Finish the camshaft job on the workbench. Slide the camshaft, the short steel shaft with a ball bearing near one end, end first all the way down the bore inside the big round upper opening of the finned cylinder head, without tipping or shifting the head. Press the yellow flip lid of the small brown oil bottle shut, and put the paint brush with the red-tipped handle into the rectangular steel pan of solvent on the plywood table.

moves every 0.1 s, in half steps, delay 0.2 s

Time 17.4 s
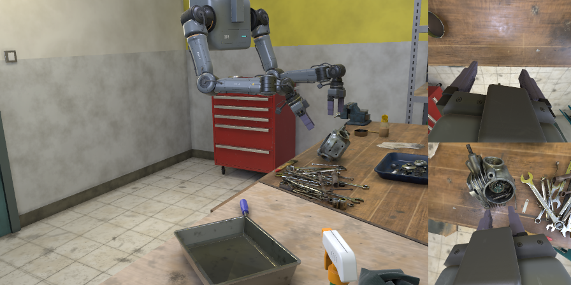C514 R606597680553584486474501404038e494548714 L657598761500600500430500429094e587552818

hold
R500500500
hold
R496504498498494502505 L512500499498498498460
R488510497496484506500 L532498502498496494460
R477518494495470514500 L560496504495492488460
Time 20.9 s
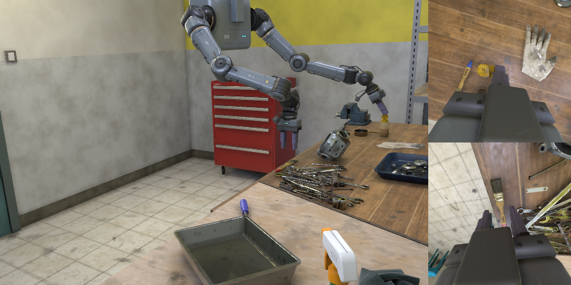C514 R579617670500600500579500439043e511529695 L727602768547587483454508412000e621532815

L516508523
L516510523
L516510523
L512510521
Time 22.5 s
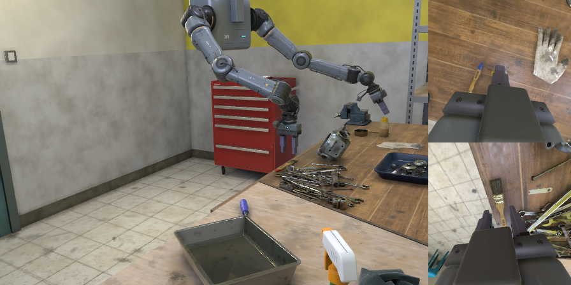C514 R579624670500600500579500439043e512529696 L731602777547587483454508412000e626529818

R498540498 L450438504
R498530500 L458456503
R500522500 L472470504
R502510500 L488484503
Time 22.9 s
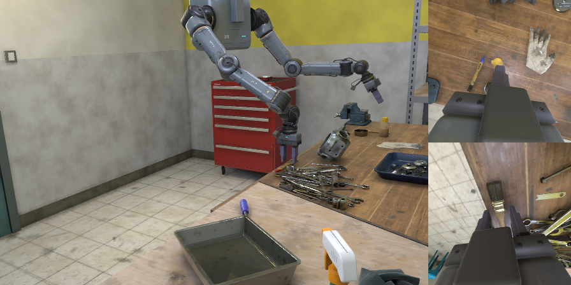C514 R579634670499600500579501438043e518529699 L722587778547586483454508412000e615540824

L496496500
R500500498
R500500500500500500460 L500500498
R500500500500500500460
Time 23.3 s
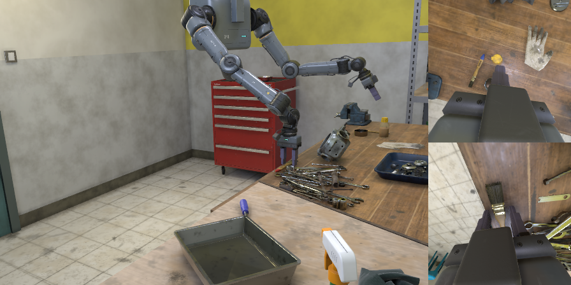C514 R579636670499600500579500439043e520528700 L720584779547587483454508412000e611542825

R502500500500500500460
hold
R500500500500500500473
hold
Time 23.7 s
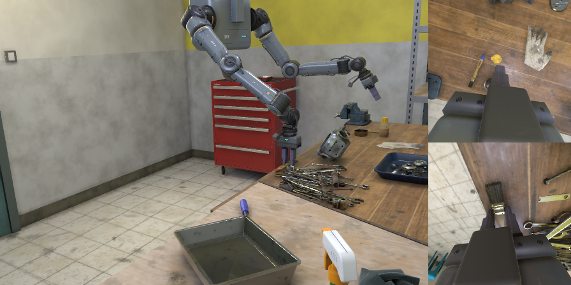C514 R579636670499600500579500439025e520528701 L720584779547587483454508412000e611542825

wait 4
R500488500
R498472500
R490452497
R477438492
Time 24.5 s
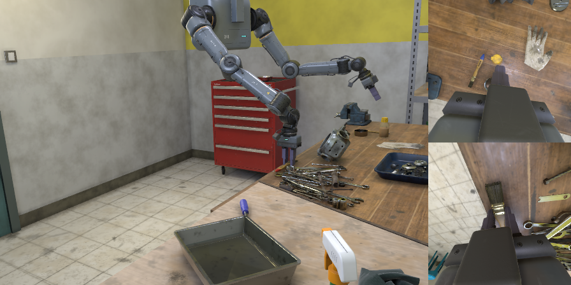C514 R579635670499600500579500438025e519528700 L720584779547587483454508412000e611542825

R446444480502498500500
R420460470
R403474465
R401480463500498500500
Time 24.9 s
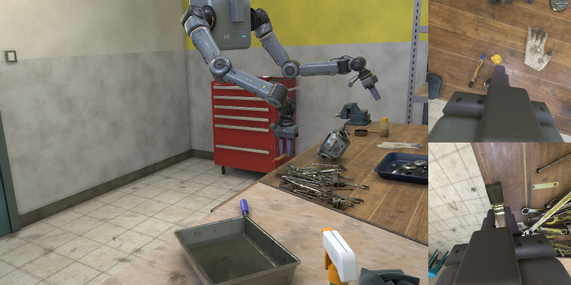C514 R574623668500600499579500439025e506531694 L720584779547587483454508412000e611542825

R403482463
R401482463
R401482465502498502500
R403482463
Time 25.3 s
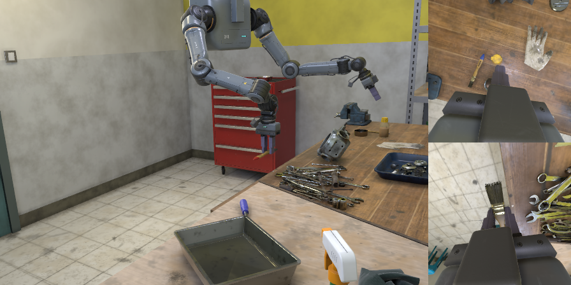C514 R552618660500600499580499440025e486531689 L720584779547587483454508412000e611542825

R403482463500498500500
R403482463e419466484
R401482463500498500500
R401480463
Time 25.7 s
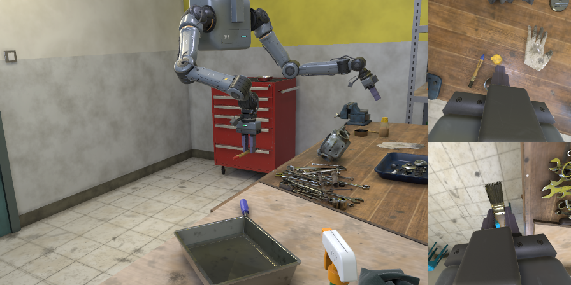C514 R531614651500600500581500441025e469528686 L720584779547587483454508412000e611542825

R403482465500498500500
R403482463500498500500
R403482463500498500500
R403480463500498500500
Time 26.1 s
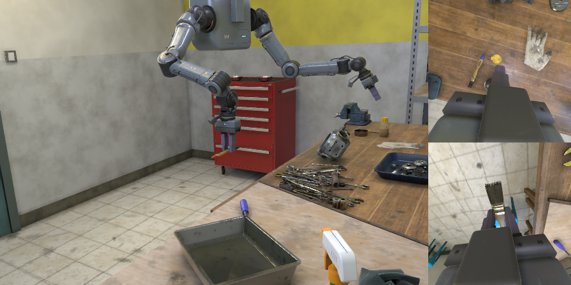C514 R512610644500600500581500442025e452519684 L720584778547587483454508412000e611542825

R403482463500498500500
R403482463500498500500
R401482463
R401480463500498500500
